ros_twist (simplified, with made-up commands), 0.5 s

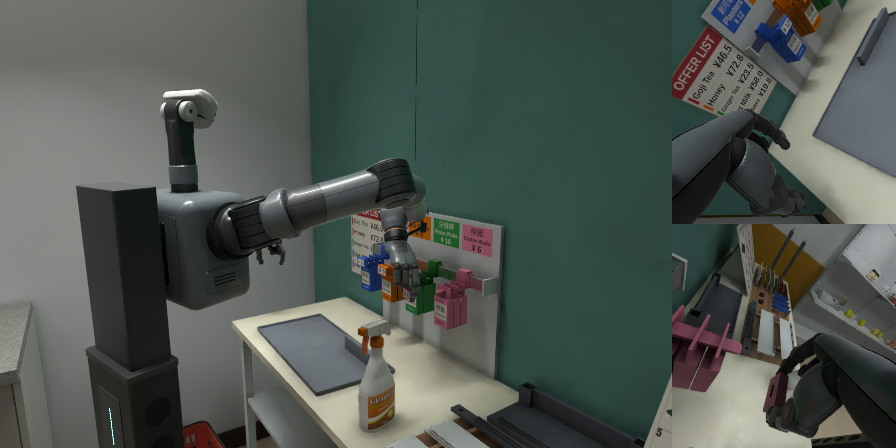R 476 -343 261, 0 -1 -100, -69 -73 1, 23, tips 16 18 123, 26 72 125, 6 45 64, -14 42 57. L 542 279 230, 13 12 -98, -70 71 0, 37, tips 16 -9 124, 27 -82 125, 6 -44 75, -13 -40 67. Base. Camera -526 -975 667, 74 65 -18, 66 -75 -2

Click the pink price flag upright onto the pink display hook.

right_twist: {linear: {x: 0.050, y: -0.091, z: 0.020}, angular: {x: -0.01, y: 0.00, z: 0.45}}
right_gripper: {position: 0.008}
right_thumb: {thumb_x: 0.000, thumb_y: 0.000, thumb_z: 0.000}
right_index: {index_x: 0.000, index_y: 0.000, index_z: 0.000}
right_middle: {middle_x: 0.000, middle_y: 0.000, middle_z: 0.000}
right_ring: {ring_x: 0.000, ring_y: 0.000, ring_z: 0.000}
left_twist: {linear: {x: 0.000, y: 0.000, z: 0.000}, angular: {x: 0.00, y: 0.00, z: 0.00}}
left_gripper: {position: 0.038}
left_thumb: {thumb_x: 0.000, thumb_y: 0.000, thumb_z: 0.000}
left_index: {index_x: 0.000, index_y: 0.000, index_z: 0.000}
left_middle: {middle_x: 0.000, middle_y: 0.000, middle_z: 0.000}
left_ring: {ring_x: 0.000, ring_y: 0.000, ring_z: 0.000}
cmd_vel: {linear: {x: 0.000, y: 0.000}, angular: {z: 0.000}}
